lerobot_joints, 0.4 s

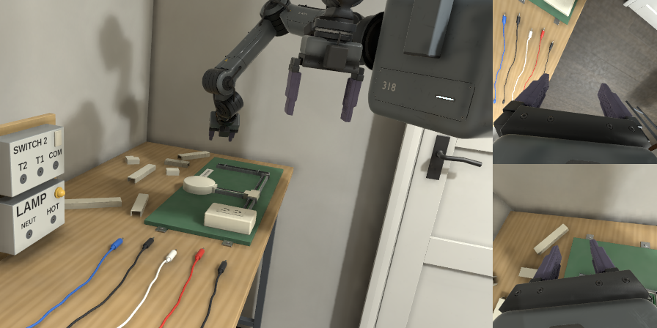R joints 16 102 -62 111 -78 -41 48, 134 -707 101, -29 -68 -67, -92 39 1, 56. L joints 128 11 -97 120 -69 31 -91, 319 -21 334, 1 -3 -100, -91 42 -2, 94. Torso joints 576. Base. Camera 822 552 451, -52 -80 -29, -86 50 12
{"right_j1.pos": 16.4, "right_j2.pos": 101.5, "right_j3.pos": -61.7, "right_j4.pos": 111.1, "right_j5.pos": -78.1, "right_j6.pos": -41.0, "right_j7.pos": 48.2, "right_grip.pos": 60, "left_j1.pos": 127.8, "left_j2.pos": 10.8, "left_j3.pos": -96.7, "left_j4.pos": 119.8, "left_j5.pos": -69.2, "left_j6.pos": 31.0, "left_j7.pos": -91.4, "left_grip.pos": 100, "t1.pos": 576.5, "forward.pos": 0.0, "left.pos": 0.0, "turn_left.pos": 0.0}

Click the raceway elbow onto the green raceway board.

{"right_j1.pos": 20.4, "right_j2.pos": 93.6, "right_j3.pos": -53.0, "right_j4.pos": 96.5, "right_j5.pos": -77.0, "right_j6.pos": -40.9, "right_j7.pos": 28.5, "right_grip.pos": 60, "left_j1.pos": 127.7, "left_j2.pos": 10.8, "left_j3.pos": -96.7, "left_j4.pos": 119.8, "left_j5.pos": -69.1, "left_j6.pos": 31.0, "left_j7.pos": -91.5, "left_grip.pos": 100, "t1.pos": 576.5, "forward.pos": 0.1, "left.pos": 0.1, "turn_left.pos": 0.0}
